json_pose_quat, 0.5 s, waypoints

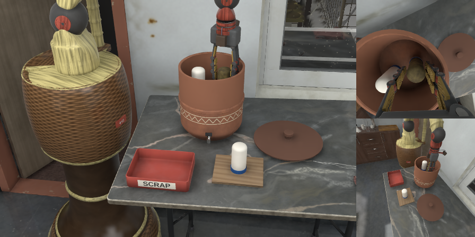R 520 213 220, -1 -1 -100, 100 5 -1, 57. Camera 1055 -973 890, -44 71 -55, 86 50 -4
{"arm": {"position": [0.520, 0.213, 0.220], "rotation": [0.002, -0.688, -0.726, 0.006], "gripper": 0.057}}

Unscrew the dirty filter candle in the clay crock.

{"arm": {"position": [0.521, 0.213, 0.219], "rotation": [0.001, -0.661, -0.751, 0.006], "gripper": 0.037}}
